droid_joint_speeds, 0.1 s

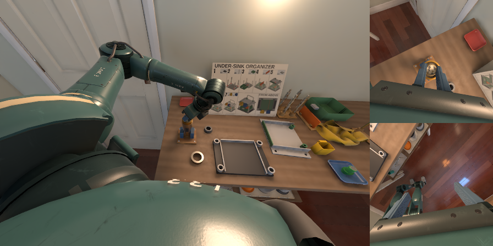R joints 1 108 14 124 113 -92 37, 320 -359 297, 0 0 -100, 0 -100 0, 110. L joints 94 47 -106 114 -108 104 151, 418 288 152, 5 51 -86, 99 -11 0, 23. Torso joints 464. Base. Head 38 47. Camera 92 49 541, 54 42 -73, 62 -79 0

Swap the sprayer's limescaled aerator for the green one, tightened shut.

[0.00, 0.00, 0.00, 0.00, 0.00, 0.00, 0.00, 0.00, 0.26, 0.02, -0.02, 0.03, 0.21, 0.07, -0.06, 1.00, -0.001, 0.000, 0.000, 0.00, 0.00, 0.00]
